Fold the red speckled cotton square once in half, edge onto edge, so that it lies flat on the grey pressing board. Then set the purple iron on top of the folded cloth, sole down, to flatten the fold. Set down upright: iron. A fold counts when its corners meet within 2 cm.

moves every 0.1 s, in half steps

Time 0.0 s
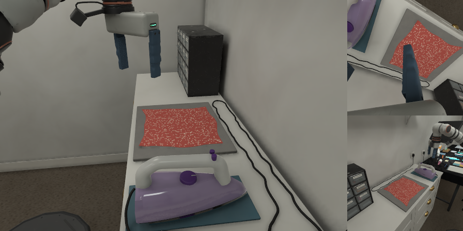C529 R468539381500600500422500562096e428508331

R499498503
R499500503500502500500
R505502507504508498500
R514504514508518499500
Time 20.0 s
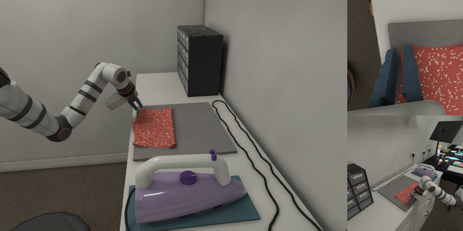C529 R459606465526583550587457526013e399597404

R495470487
R495452467494500502500
R497442447492498506513
R502452443499498503500
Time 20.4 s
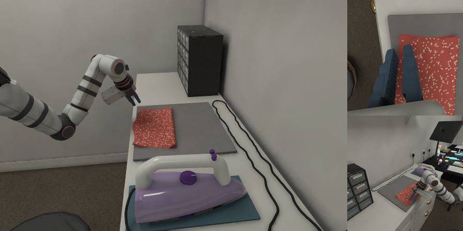C529 R459597458524585547587460527013e404596404

R505468446507496501500
R504480453507494506500
R502488458500492511500
R502494454493492514500
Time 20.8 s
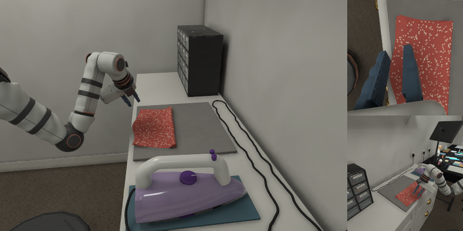C529 R460592447519584551588462530026e416596388

R504496442486494514500
R508498425479496513500
R511502413472496512500
R513506408468496511500
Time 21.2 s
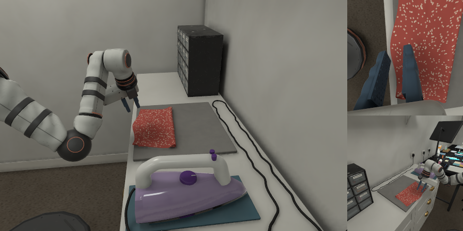C529 R462592431509592538590476537026e431586366

R513508408466496512500
R513510412470496512500
R512510421475498513500
R510506435482498510500
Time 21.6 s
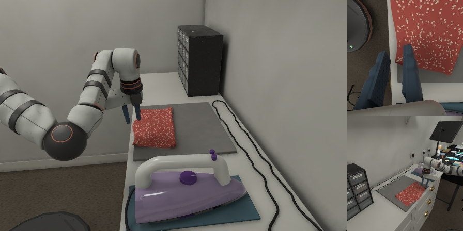C529 R465594412500599517590493543026e437568347

R508504451489498505500
R504502468494498502500e503366451
R501500482497498503500
R501498487495500504500
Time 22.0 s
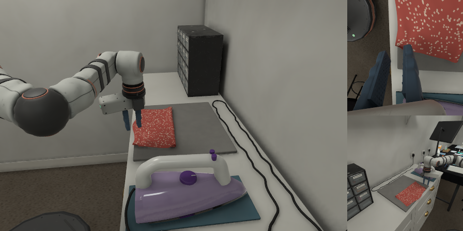C529 R466595404496599511589498545026e438545337

R503500486493500503500e497402508
R498500494e496388510
R492496506e498446512
R494498507
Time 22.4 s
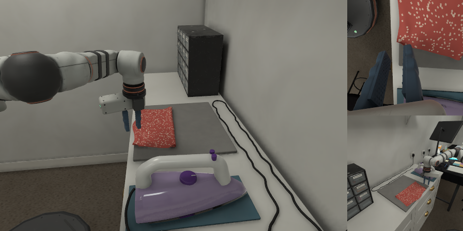C529 R466595403495600508589501545026e437529339

hold
hold
hold
hold
hold
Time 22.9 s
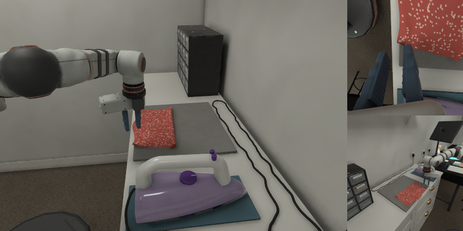C529 R466595403495600508589501545026e437527339

R501498502
hold
hold
hold
